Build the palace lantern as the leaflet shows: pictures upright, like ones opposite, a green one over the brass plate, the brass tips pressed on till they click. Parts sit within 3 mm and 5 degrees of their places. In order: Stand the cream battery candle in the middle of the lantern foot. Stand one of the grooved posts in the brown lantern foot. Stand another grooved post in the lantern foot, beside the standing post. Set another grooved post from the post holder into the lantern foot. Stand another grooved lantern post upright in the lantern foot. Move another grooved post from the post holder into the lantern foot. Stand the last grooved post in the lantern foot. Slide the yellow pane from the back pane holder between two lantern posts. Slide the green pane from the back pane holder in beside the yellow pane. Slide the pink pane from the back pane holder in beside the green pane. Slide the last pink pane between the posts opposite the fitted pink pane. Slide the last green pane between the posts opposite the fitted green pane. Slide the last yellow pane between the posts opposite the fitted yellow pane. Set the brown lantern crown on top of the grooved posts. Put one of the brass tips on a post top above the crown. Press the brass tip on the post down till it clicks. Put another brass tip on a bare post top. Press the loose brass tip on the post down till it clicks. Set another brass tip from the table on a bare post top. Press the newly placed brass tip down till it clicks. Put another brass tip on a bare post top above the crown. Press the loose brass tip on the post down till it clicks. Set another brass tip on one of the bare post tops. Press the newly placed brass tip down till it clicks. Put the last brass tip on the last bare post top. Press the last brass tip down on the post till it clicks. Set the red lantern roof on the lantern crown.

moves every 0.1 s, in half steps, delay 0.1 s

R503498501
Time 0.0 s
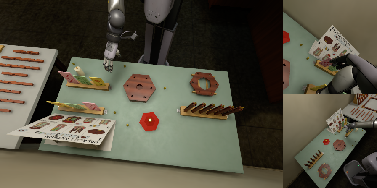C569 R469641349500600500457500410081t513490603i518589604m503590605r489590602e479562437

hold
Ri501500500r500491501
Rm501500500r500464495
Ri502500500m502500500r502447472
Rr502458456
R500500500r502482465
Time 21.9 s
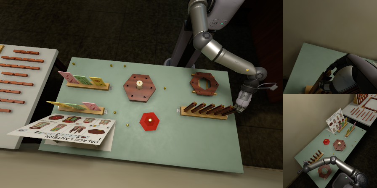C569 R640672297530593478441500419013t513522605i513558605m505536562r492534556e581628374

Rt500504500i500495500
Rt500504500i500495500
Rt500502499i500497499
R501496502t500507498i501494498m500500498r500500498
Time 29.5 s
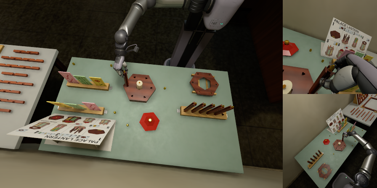C569 R479668348529593478444498417009t514525604i513554605m505537555r491535549e513623443

R498492501500500500500
Rm500500499
hold
hold
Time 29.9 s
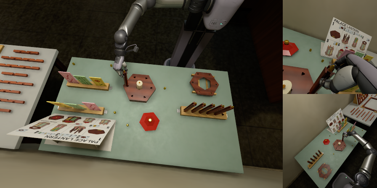C569 R478668348529593479444498417009t513524604i513554605m505537553r491536547e513623443

R503492501
R503486501
R503486501
Rt500510497i501491497m500501499
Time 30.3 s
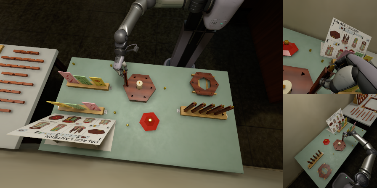C569 R478667348529593479444498417009t513524604i513554605m505537553r491536547e513623443

Rt500511497
hold
Ri502490497
hold
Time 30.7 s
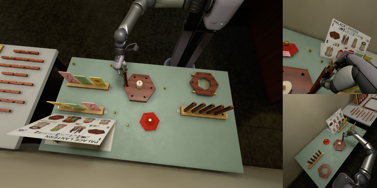C569 R478666348529593478444498417009t512525604i513554605m505538553r491536547e513623443

hold
R504498500
R505500497502500499500
R505502497
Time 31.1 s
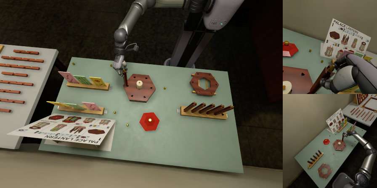C569 R479666348529593479444498417009t512525604i513554605m505538552r491536547e513623443

R507504496
R505504497502500499500
R508504497504500500500
hold
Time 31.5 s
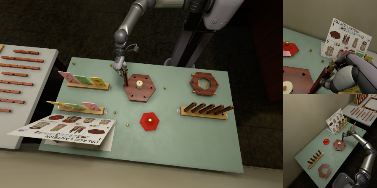C569 R479667347530593480444500417009t512525604i513554605m505538552r491536547e513623442

R506502498
R505506497
R503510498
R502512499499500498500
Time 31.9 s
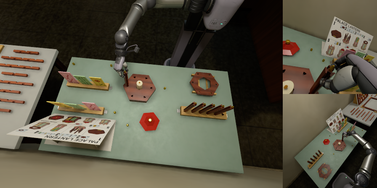C569 R480668347530594481444501417009t512525604i513554605m505538552r491536547e513623442

R501514502
R501514502
R501514502499500498500t502511497
R499514503
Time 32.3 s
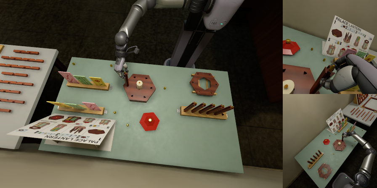C569 R480670347530593480444501417009t512525604i513554605m505538552r491536547e513623441

R499514503
R499514503499500498500
R500514500
R500514500499500498500
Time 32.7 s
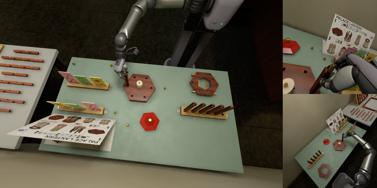C569 R479673347531593480444501417009t513525604i513554605m505538552r491536547e513623441

R501512502
hold
R503498501
hold
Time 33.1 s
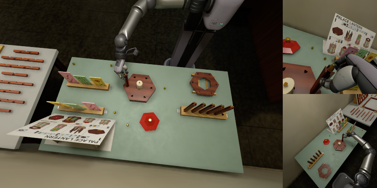C569 R479674347532593479444501417009t514525604i513554605m505538552r491536547e513624441

hold
hold
hold
hold
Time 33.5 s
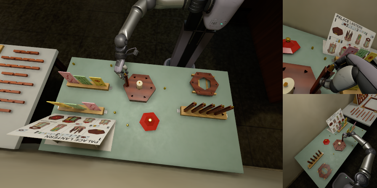C569 R479674347532593480444501417009t514525604i513554605m505538552r491536547e513624441

R501498502t500507498i500493498
R501496502t500502500i500498500
R503494501t500499500i500501500
R503490501t500498500i500502500
R503474501t500497500i500503500
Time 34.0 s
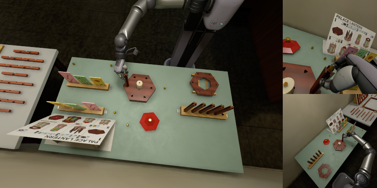C569 R479674347532593480444501417011t513523604i513556605m505538552r491536547e513624441

R503456501t500494500i500505500m500500501r500500501
R506434498t500490500i500509500m500499504r500499504
R516422495m500500505r500498505
R549432483i500505500m500500505r500498505
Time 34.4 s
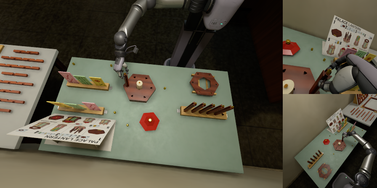C569 R480665347532593480444501417024t513514604i513564605m505538556r492535551e513623442

R587452473m500500505r500499504
R620474462m500499504
R637488455i500501500m500499503
R645496453500502500500r500500501
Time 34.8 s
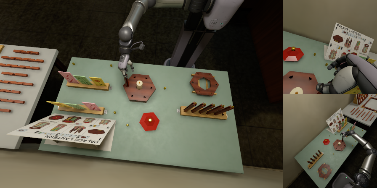C569 R492660343532593480444501418027t513512604i513566605m505537561r492534555e513622443

R647498452
R648498453
R648498453
R648498453
